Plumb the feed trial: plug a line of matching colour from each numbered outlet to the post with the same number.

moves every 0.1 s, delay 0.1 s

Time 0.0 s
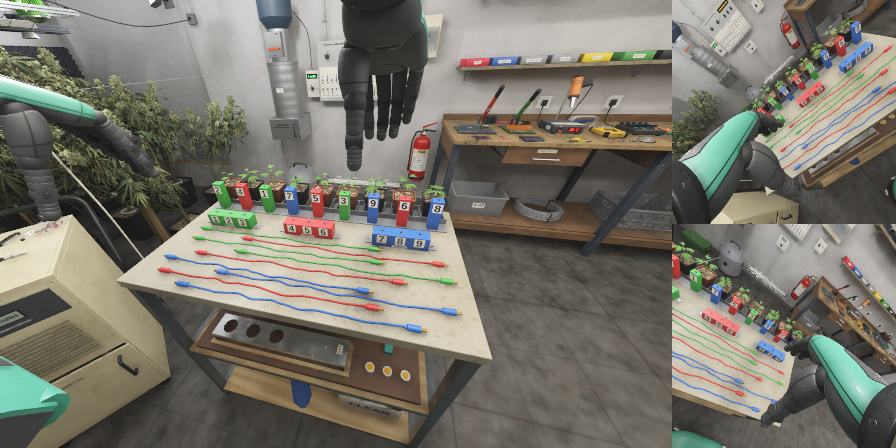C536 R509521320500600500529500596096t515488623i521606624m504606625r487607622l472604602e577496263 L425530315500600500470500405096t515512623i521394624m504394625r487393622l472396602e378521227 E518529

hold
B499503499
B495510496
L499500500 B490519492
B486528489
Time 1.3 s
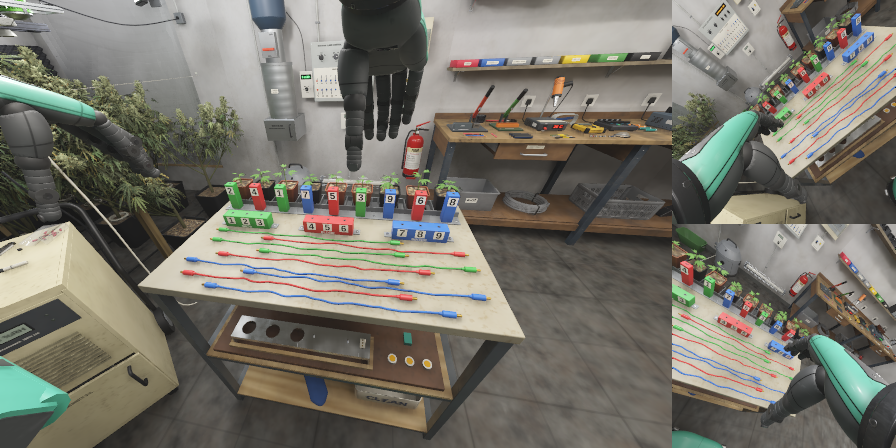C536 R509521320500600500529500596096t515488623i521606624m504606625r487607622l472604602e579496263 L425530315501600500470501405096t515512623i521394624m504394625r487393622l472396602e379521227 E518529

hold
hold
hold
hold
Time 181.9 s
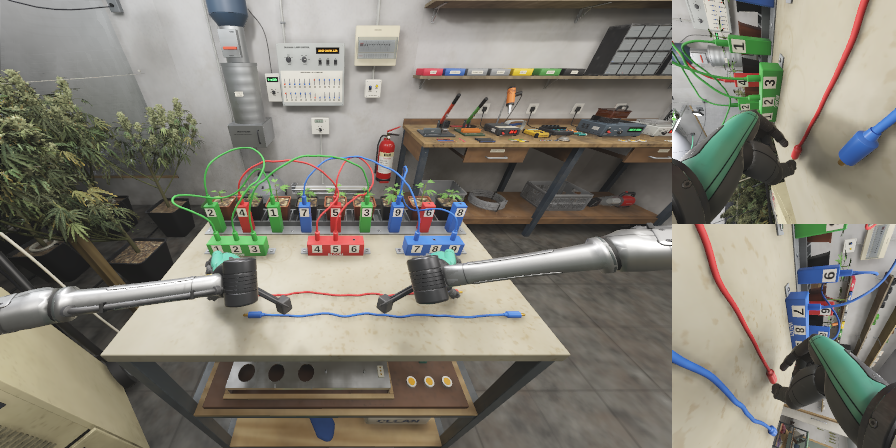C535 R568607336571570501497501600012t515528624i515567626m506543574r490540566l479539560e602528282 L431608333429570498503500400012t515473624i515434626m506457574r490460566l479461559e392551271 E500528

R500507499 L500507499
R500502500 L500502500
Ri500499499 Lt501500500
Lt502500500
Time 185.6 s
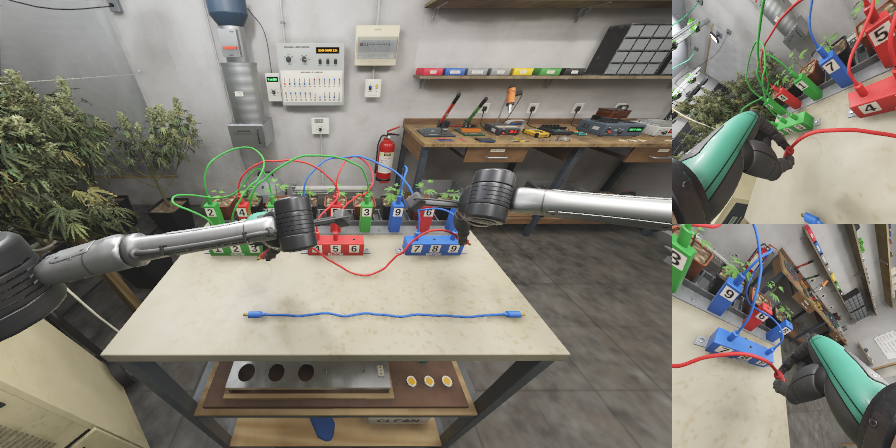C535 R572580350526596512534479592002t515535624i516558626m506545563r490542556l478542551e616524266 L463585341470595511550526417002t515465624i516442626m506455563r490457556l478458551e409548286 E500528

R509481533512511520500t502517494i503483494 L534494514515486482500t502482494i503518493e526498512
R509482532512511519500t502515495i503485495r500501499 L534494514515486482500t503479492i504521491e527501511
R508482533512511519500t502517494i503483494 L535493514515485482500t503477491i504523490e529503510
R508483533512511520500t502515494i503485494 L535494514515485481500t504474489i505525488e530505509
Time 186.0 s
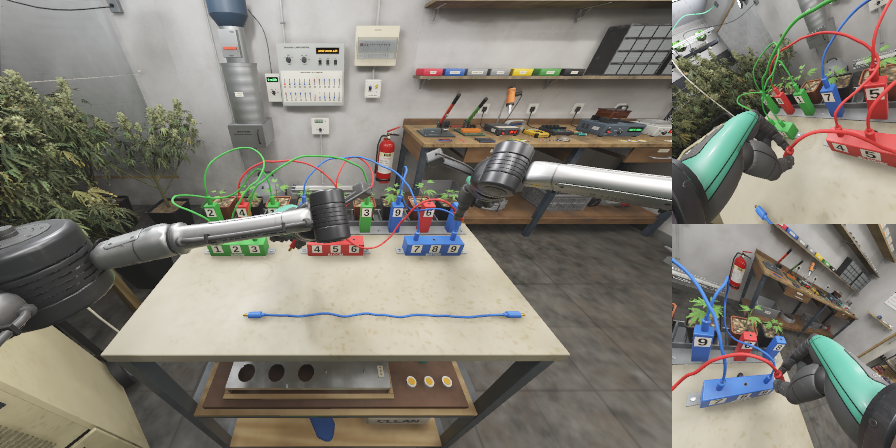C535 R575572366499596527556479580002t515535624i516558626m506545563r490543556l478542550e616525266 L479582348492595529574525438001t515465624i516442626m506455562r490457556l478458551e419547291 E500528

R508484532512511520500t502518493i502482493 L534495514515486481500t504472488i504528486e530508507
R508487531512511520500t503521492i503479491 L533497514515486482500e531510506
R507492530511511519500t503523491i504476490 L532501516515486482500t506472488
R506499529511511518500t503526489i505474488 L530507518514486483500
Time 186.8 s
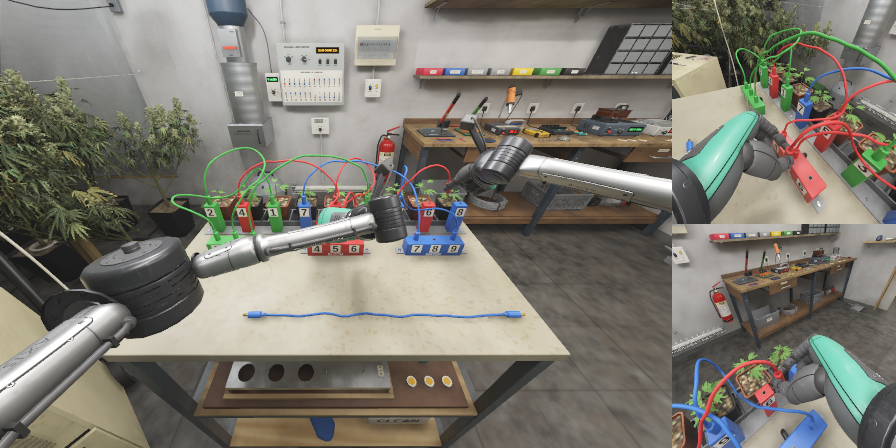C535 R578569391466575557583496555001t515536624i516558626m506545563r490543555l478542550e612530272 L503586363514576564598501478001t514464624i517442626m506455562r490457556l478458551e443556294 E500528

R502511509504504507500t503521492i504479491 L508510509506496494500
R500505504t502513495i502487495 L503505504503498497500t505479492i503521491
Lt504487496i501513495
R500499500501500500500i502486495
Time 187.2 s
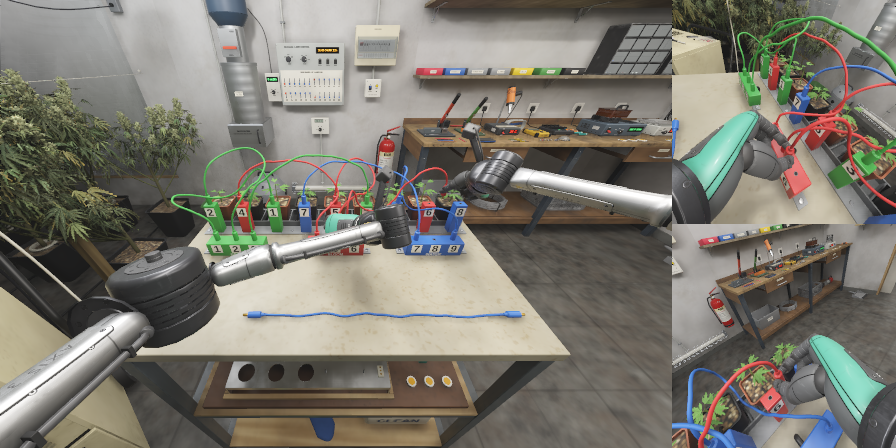C535 R578573394463569562586501551002t515535624i516558626m506545563r490543555l478542550e610533274 L506589367515570570599495484001t515464624i520442626m506455562r490457556l478458551e449559293 E500528

Rt502514496 Lt504487496i499514495
hold
hold
R500499499
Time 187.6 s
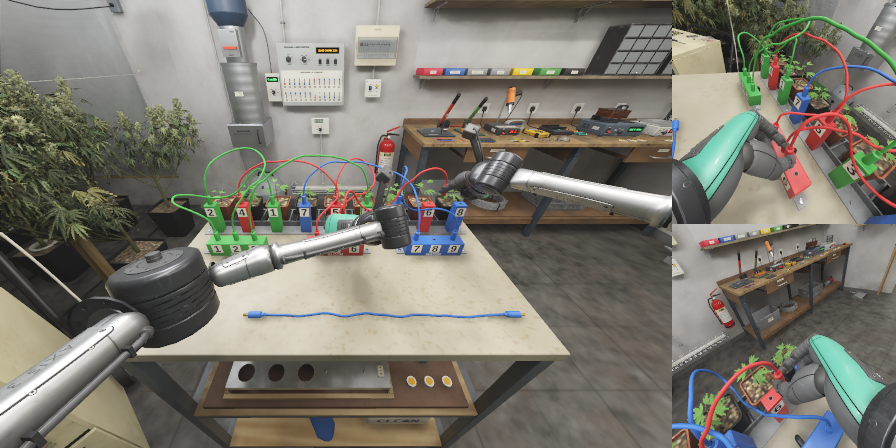C535 R579573394463569562586500551002t515535624i516558626m506545563r490543555l478542550e610533274 L506589367515570569599495484002t517465624i516442626m506455562r490457556l478458551e449559294 E500528

R495500499 L505501501500500502500
R486503500 L513503504500500505500e520494500
R480505502 L519505506500500507500t500487496
R481507502 L518505506500500507500
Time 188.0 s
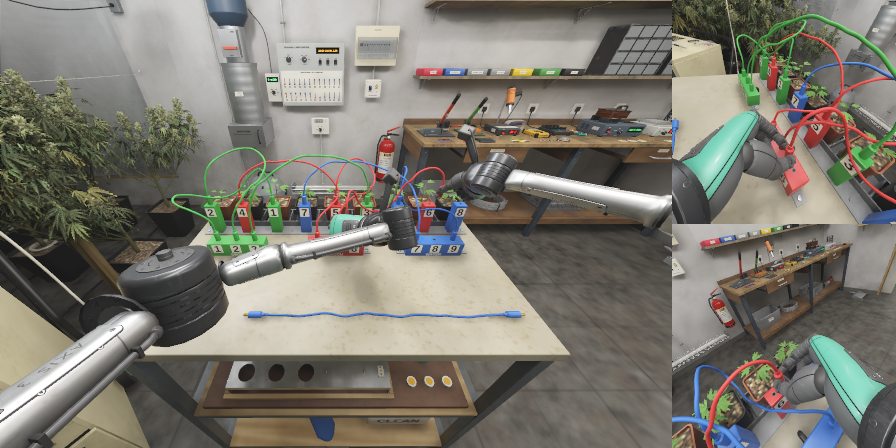C535 R575573394463569562586500551002t515535624i516558626m506545563r490543555l478542550e610534275 L509591368512571569599500484002t517465624i516442626m506455562r490457556l478458551e452559294 E500528

R487507502 L512507505500500505500
R494508503 L505508504
R499506503 L500507502
hold
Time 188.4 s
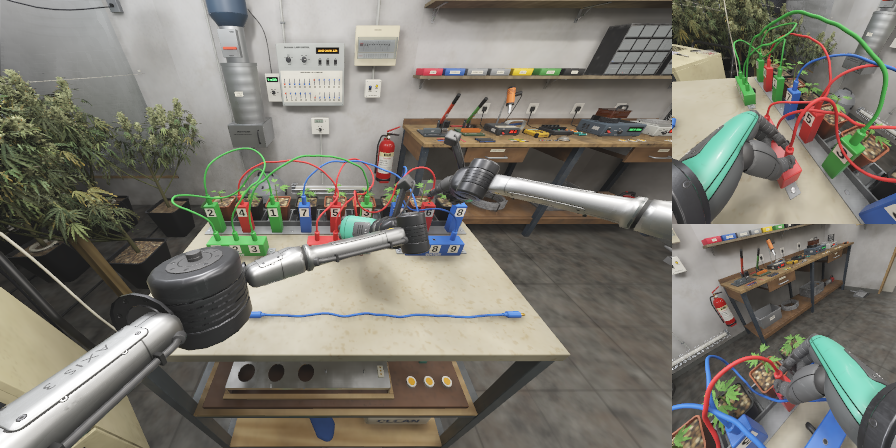C535 R571577396463569562586500551002t515535624i516558626m506545563r490543555l478542550e607535278 L513594370507572569599505484002t516465624i516442626m506455562r490457556l478458551e461558293 E500528

hold
hold
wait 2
R500502501 L499503501
R500504501 L498505501
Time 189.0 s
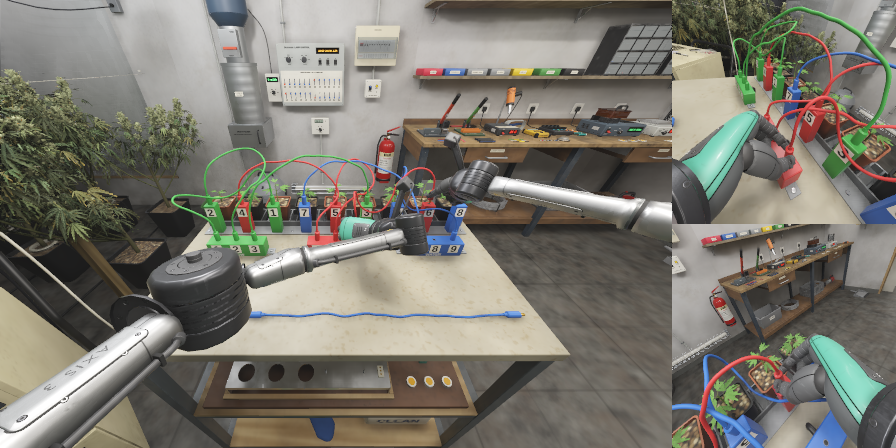C535 R571577396463569562586500551002t515535624i516558626m506545563r490543555l478542550e607535278 L513594370508572569599505484002t516465624i516442626m506455562r490457556l478458551e461558292 E500528

R500504501e498498502 L498505501
R501503501 L498503501
R500503501 L499505500
R499506499 L500506500
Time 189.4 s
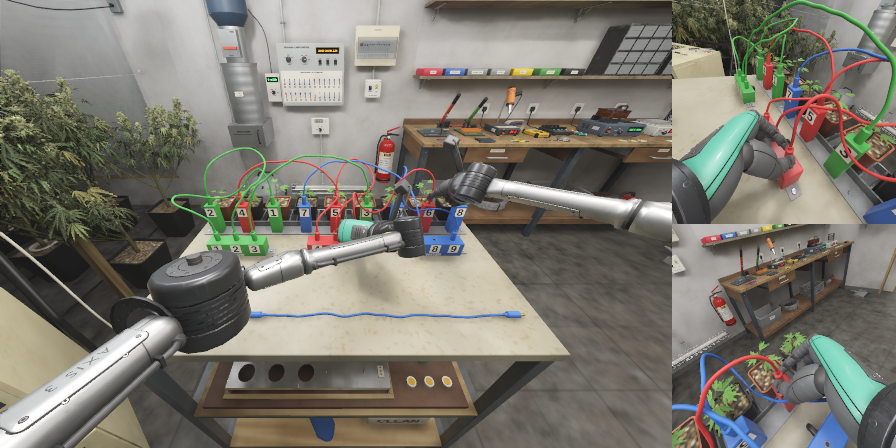C535 R571579396463569562586500551002t515535624i516558626m506545563r490543555l478542550e606535278 L512596370508572569599505484002t516465624i516442626m506455562r490457556l478458551e461559292 E500528

R499505499 L501505500t499487496
Rt503517494i503483494 Lt499484494i502517493
Rt503520493i503481493 Lt500481493i503520492
Rt503522491i504478491 Lt501478492i504522491
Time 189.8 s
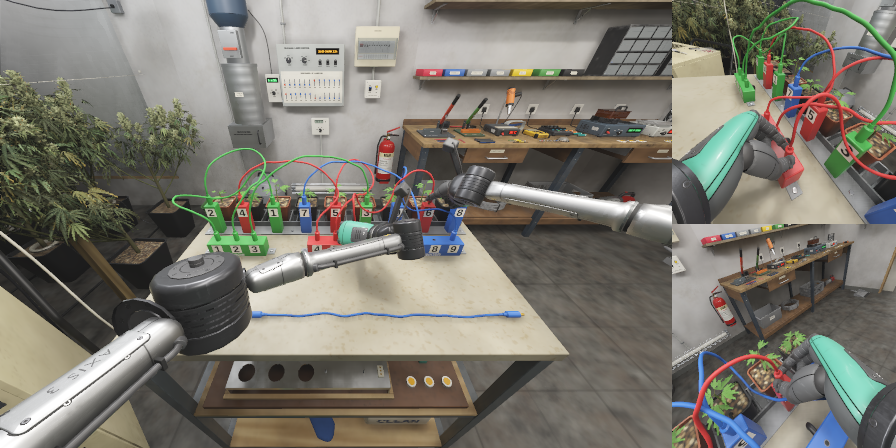C535 R571580396463568563586500551001t516535624i516558626m506545563r490543555l478542550e606535279 L512597371508571570599505484001t516465624i516442626m506455562r490457556l478458551e461560292 E500528

Rt503524490i505475490 Lt501476490i505525489
Rt504530485i506469484 Lt502470486i506531484m500500501
R498504500t505535481i508463479 L500503501t503464482i507536479
R497506500t505536480i508462478 L501506502t504464481i508537478
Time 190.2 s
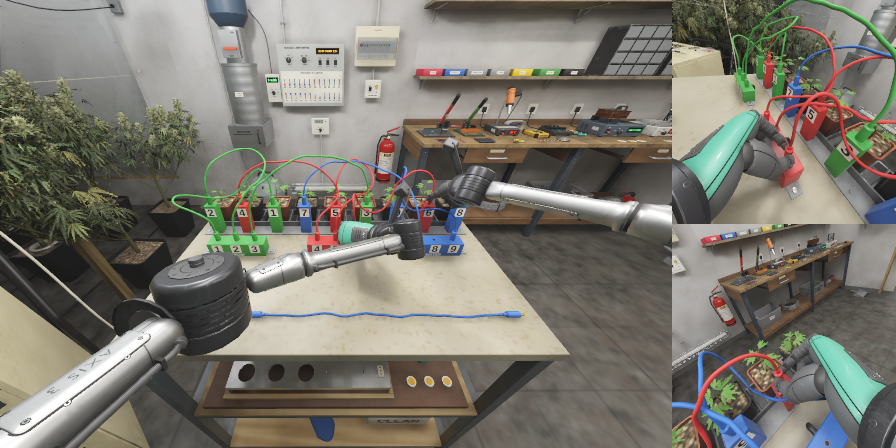C535 R571580396463568563586500551000t516537624i516559626m506545563r490543555l478542550e606535279 L513597371508572569599505484000t516464624i516442626m506455563r490457556l478458551e461560292 E500528

R496509500 L501509502
R496511500 L501511501
R497512500 L502512501
R497513501 L502513502
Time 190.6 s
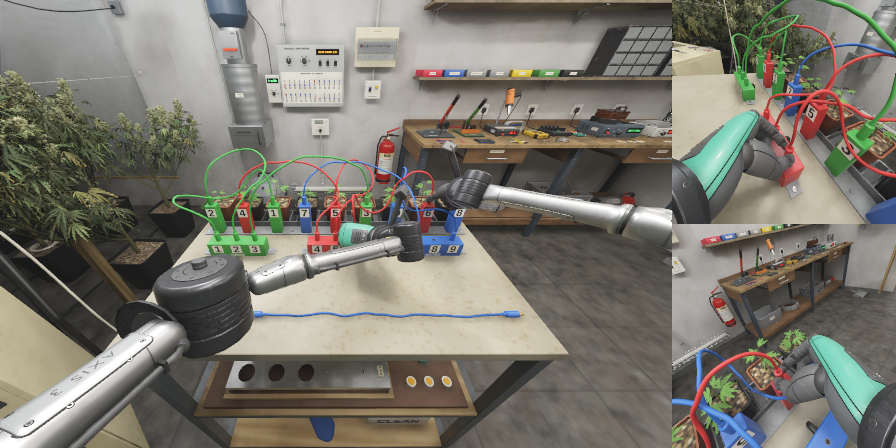C535 R571581397463568563586499551000t517538623i516560626m506545563r490543555l478542550e606536280 L513599371507571570599505484000t516463624i516442626m506455563r490457556l478458551e462561292 E500528

R497513501t504533482
hold
hold
R498504501 L502510501
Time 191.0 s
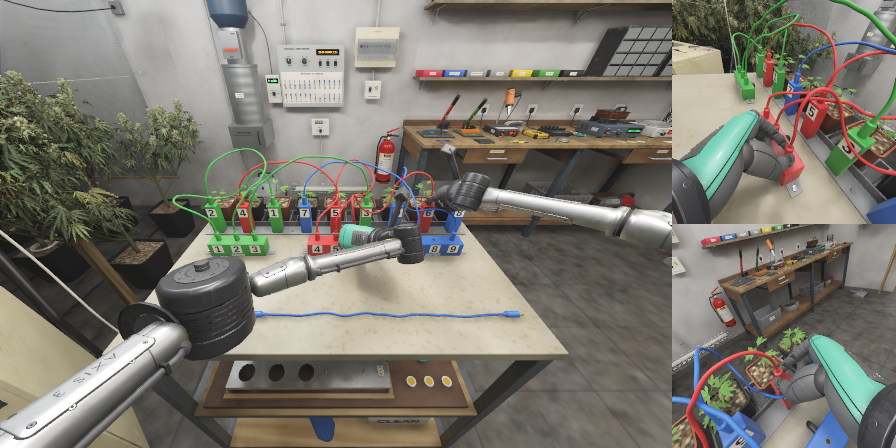C535 R571582397463568564586499551000t517538623i516560626m506545563r490543555l478542550e606537280 L513600371507571570599506484000t517463623i516441626m506455563r490457556l478458551e462561292 E500528

R500500500 L503511500
R500498500 L502511501
R500498500 L500510502
R499498500
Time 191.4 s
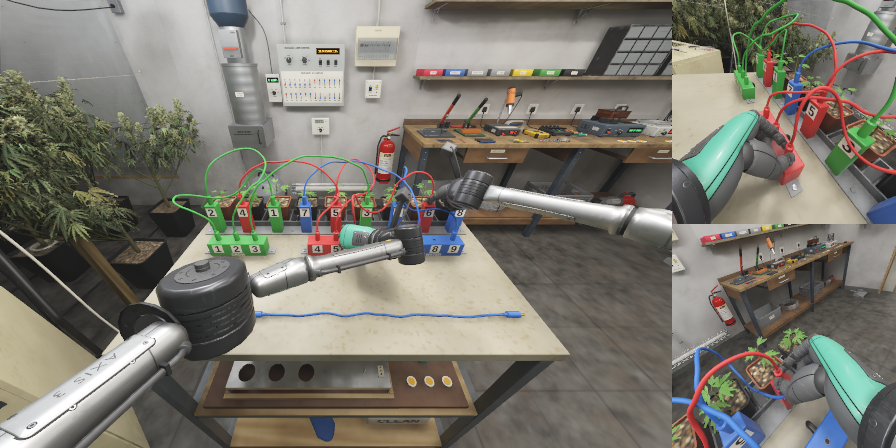C535 R571582396463569563586500551000t516538623i516560626m506545563r490543555l478542550e606536279 L513600371507571570599506484000t518462623i516441626m506455563r490457556l478458551e462561292 E500528

L500509501
L500504501
L499499501
R500498500 L499497500
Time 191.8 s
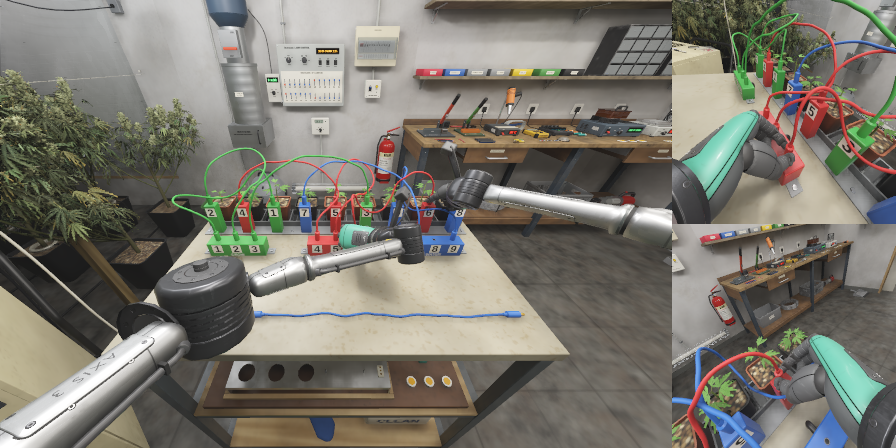C535 R571582396463569562586500551000t516538623i516560626m506545563r490543555l478542550e606536279 L513599371507571570599506484000t517462623i516441626m506455563r490457556l478458551e462561292 E500528

L500497500
Rt504531484i507463480 L500497500t503468484i507536480m500500499
Rt503524490i506470486m500500499 Lt503475489i506529486m500499499r500500499l500500499
Rt503522490i505471487 Lt502477490i505527487
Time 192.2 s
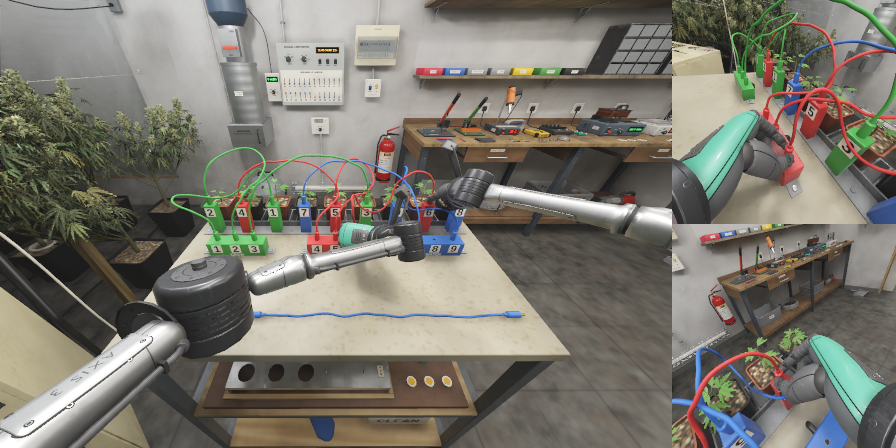C535 R571581396463569562586500551000t516538623i516559626m506545563r490543555l478542550e606536278 L513599370507572569599505484000t516463623i516441626m506455563r490457556l478458551e461561291 E500528

Rt503526488i506468485 Lt503473487i506531485
Rt504530485i507465482 Lt504469485i507534483
Rt503525489i505472487 Lt503475489i505528487
R500499499t501509497i501490497 L500499500t501491497i502510497
